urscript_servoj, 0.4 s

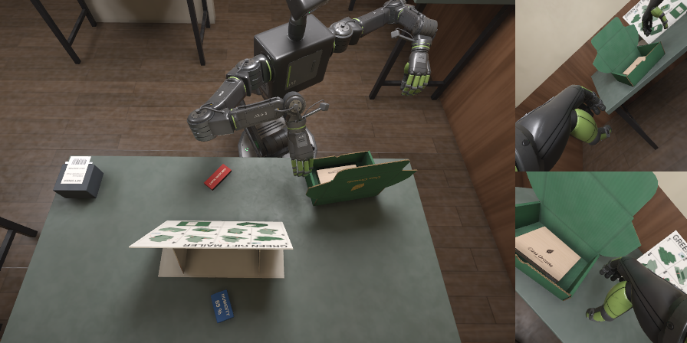R joints 107 59 -84 127 72 -95 78, 432 -228 907, 1 0 -100, 97 -23 1, 75, tips 15 2 124, 21 92 126, 4 92 125, -12 92 121, -28 93 107. L joints 87 95 -61 125 113 -54 -8, 385 285 954, 25 -22 -94, -72 61 -34, 31, tips 15 -24 124, 21 -70 125, 4 -70 125, -13 -70 121, -27 -72 109. Torso joints 227. Base. Camera 769 -614 1763, -39 24 -89, 51 86 1
servoj([1.8605, 1.0368, -1.4581, 2.2176, 1.2627, -1.6548, 1.3682]) # right
rq_move(56) # right
set_thumb([0.015, 0.002, 0.124]) # right
set_index([0.021, 0.092, 0.126]) # right
set_middle([0.004, 0.092, 0.125]) # right
set_ring([-0.012, 0.092, 0.121]) # right
set_little([-0.028, 0.093, 0.107]) # right
servoj([1.5173, 1.6539, -1.0705, 2.1876, 1.9705, -0.9450, -0.1352]) # left
rq_move(173) # left
set_thumb([0.015, -0.024, 0.124]) # left
set_index([0.021, -0.070, 0.125]) # left
set_middle([0.004, -0.070, 0.125]) # left
set_ring([-0.013, -0.070, 0.121]) # left
set_little([-0.027, -0.072, 0.109]) # left
set_torso([0.227])
set_base([0.000, 0.000, 0.0000])

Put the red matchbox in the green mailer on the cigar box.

servoj([1.8379, 1.5416, -1.3573, 2.3097, 1.4547, -1.4578, 0.7847]) # right
rq_move(62) # right
set_thumb([0.015, 0.003, 0.124]) # right
set_index([0.021, 0.092, 0.125]) # right
set_middle([0.004, 0.091, 0.125]) # right
set_ring([-0.012, 0.091, 0.121]) # right
set_little([-0.028, 0.092, 0.108]) # right
servoj([1.5175, 1.6528, -1.0694, 2.1878, 1.9686, -0.9475, -0.1331]) # left
rq_move(174) # left
